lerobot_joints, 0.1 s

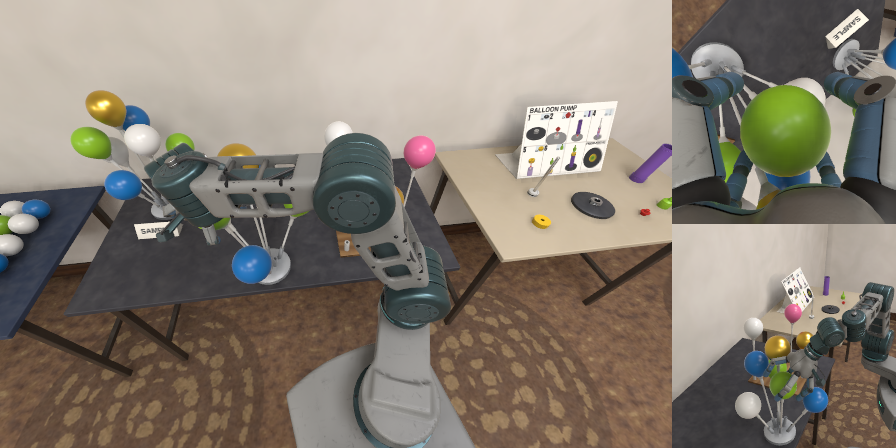R joints 32 -97 20 86 43 46 31, 553 261 1084, 55 7 -83, 83 -9 55, 121, tips 0 -70 158, 70 0 158, 0 70 158, -69 0 158. Torso joints 595. Base. Camera 13 136 1564, 62 -23 -75, -34 -94 0
{"j1.pos": 32.1, "j2.pos": -97.4, "j3.pos": 19.9, "j4.pos": 86.3, "j5.pos": 42.8, "j6.pos": 45.9, "j7.pos": 30.8, "grip.pos": 75, "thumb_x.pos": 0.0, "thumb_y.pos": -70.0, "thumb_z.pos": 157.5, "index_x.pos": 69.7, "index_y.pos": 0.0, "index_z.pos": 157.6, "middle_x.pos": 0.0, "middle_y.pos": 69.8, "middle_z.pos": 157.7, "ring_x.pos": -69.0, "ring_y.pos": 0.0, "ring_z.pos": 157.7, "t1.pos": 594.9, "forward.pos": 0.0, "left.pos": 0.0, "turn_left.pos": 0.0}

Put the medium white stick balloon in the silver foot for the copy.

{"j1.pos": 30.9, "j2.pos": -97.7, "j3.pos": 18.3, "j4.pos": 86.1, "j5.pos": 45.3, "j6.pos": 47.4, "j7.pos": 29.4, "grip.pos": 75, "thumb_x.pos": 0.0, "thumb_y.pos": -69.8, "thumb_z.pos": 158.1, "index_x.pos": 70.1, "index_y.pos": 0.0, "index_z.pos": 157.5, "middle_x.pos": 0.0, "middle_y.pos": 69.8, "middle_z.pos": 157.6, "ring_x.pos": -69.5, "ring_y.pos": 0.0, "ring_z.pos": 157.6, "t1.pos": 595.0, "forward.pos": 0.0, "left.pos": 0.0, "turn_left.pos": 0.0}
